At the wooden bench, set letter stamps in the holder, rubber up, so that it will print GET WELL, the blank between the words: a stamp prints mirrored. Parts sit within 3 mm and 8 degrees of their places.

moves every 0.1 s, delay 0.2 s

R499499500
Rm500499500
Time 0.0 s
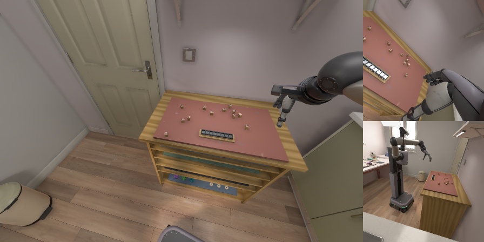C545 R575570328500600500540500592081t513490603i518589604m503590605r489590602e584528233 E523545

Ri498500500m500484499r500491501
Ri496500500m500463488r500464495
R498500500i496500500m501452468r502446473
Ri497500500m502463463r502456456
Rm502483472r502479460
Rm501496487
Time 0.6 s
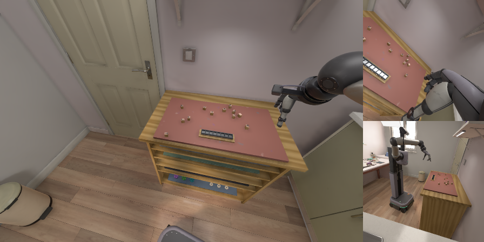C545 R575570328500600500540500592065t513490603i514589604m504546586r490544589e584529233 E523545

Rm500499494
Rm500500496r500500497
B503503502
B509511507
B517522514
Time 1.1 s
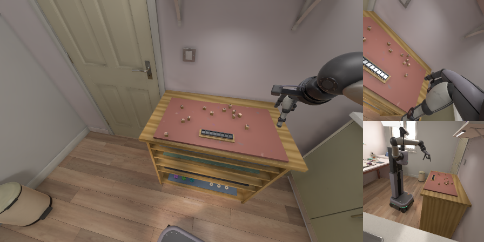C545 R575570328500600500540500592061t513489603i513589604m505537563r491534556e584529233 E523545

B526532521
B532539526
B536544529
B537547531
B537547531
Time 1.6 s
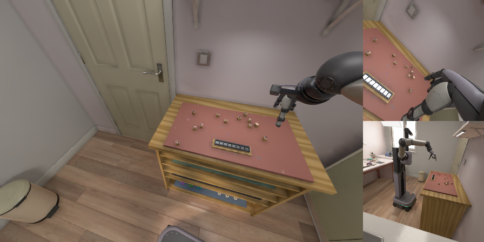C545 R575570328500600500540500592061t513489603i513589604m505537563r491534556e585528229 E523545

B534543529
B529537525
B523529519
B516519513
B507508506
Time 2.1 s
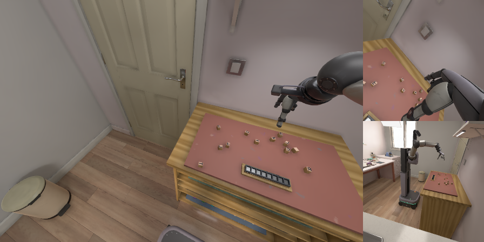C545 R575570328500600500540500592061t513489603i513589604m505537563r491534556e585528229 E523545

hold
hold
hold
hold
hold
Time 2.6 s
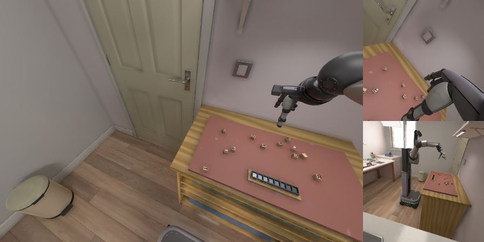C545 R575569328500600500540500592061t513489603i513589604m505537563r491534556e583529233 E523545

hold
hold
R493499514500495500500t500502501i500498501
R485502531500489500500t500511501i500490501
R476518553500482500500t500512501i500489501
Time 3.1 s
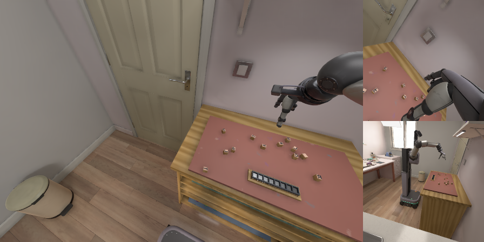C545 R575570328500600500540500592061t513489603i513589604m505537563r491534556e584529233 E523545

R469542569500477500500t500511501
R466590579500474500500i500495500e489546578
R466632580501473500500t500500499i500493501e487571585
R470648569501476500500t501516500i501478499m500500498r500500498e484585577
R475634552501481500500t500501500i500497500m500500499r501500500e480586561
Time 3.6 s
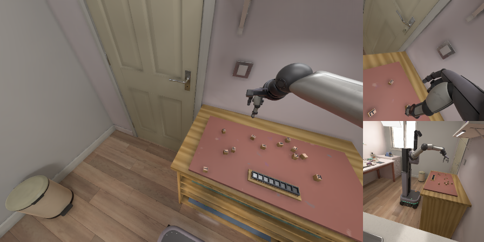C545 R565588353500600499512501599041t513503605i513576605m505537563r491534556e580535254 E523545

R483590530t500516499i500488499m500500498r500500499
R490546513502495500500t499494499i499512500m500500501r500500501
hold
R499503500
hold
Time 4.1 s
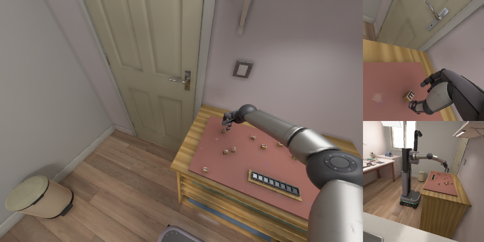C545 R557630370500600499491501600029t513511605i513567606m505537561r492534555e573563276 E523545

Ri500501500
R499503500t500510500i500492500
R500509500t500512500i500489500
R500514500t500511500i500489500
R500517500t500510500i500488500
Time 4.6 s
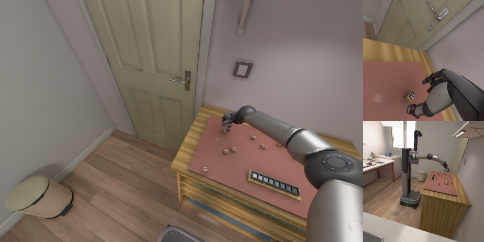C545 R557631370500600500491500600033t512509605i513571606m505537562r492534556e573564277 E523545

R500516500t500508500i500489500
R500513499t500508500i500494500
R499508499t500503500i500496500
R499504499i500497499
Rt501505498i501492498m500500499r500500499
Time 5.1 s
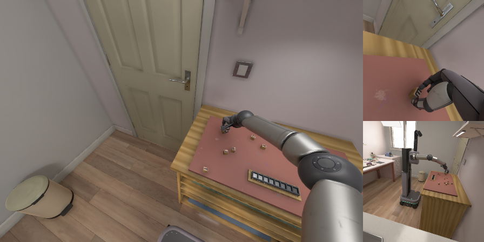C545 R558637370500600500491500600012t512522605i513556606m505537562r492534556e572568278 E523545

Rt500502499i500497499m500499500r500500499
Rt501506499i501494499m500500498r500500498
Rt501507499i501494499m500500497r500500497
Rm500500497
Ri501493498m500500497r500500498
